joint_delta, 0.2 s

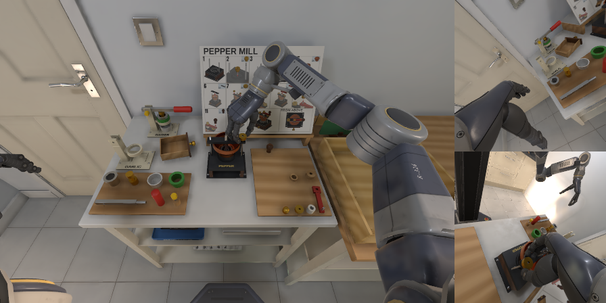R joints 12 88 -79 41 118 -98 -90, 549 -46 155, 0 0 -100, -55 83 0, 27, tips 15 26 125, 23 67 126, 7 68 125, -10 40 66, -21 39 59. L joints -81 -59 137 108 74 -103 -11, 328 479 197, 0 0 -100, -100 0 0, 96, tips 15 12 123, 21 -106 124, 4 -106 125, -13 -107 122, -28 -104 102. Torso joints 559. Base. Head 0 49. Camera 112 1 578, 66 0 -75, 0 -100 0

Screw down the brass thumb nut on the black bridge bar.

R502501499505498504513489t500506500i500494500m500496500r500501500l501500500 E501500
